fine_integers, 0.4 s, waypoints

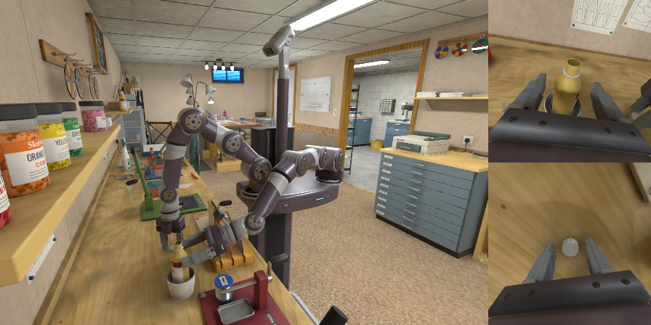R 49 -541 21, 0 0 -100, 51 86 -1, 52. L 272 -523 130, -9 -96 -27, -100 9 0, 78. Camera 924 -599 572, -89 37 -25, 38 92 -1
4899,-54060,2057,-8362,-30266,83,5163,27221,-52287,13019,13331,-14523,10090,7800

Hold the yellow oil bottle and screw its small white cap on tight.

4902,-54060,1456,-8366,-30273,122,5163,27062,-54336,10657,13328,-14443,10205,7800
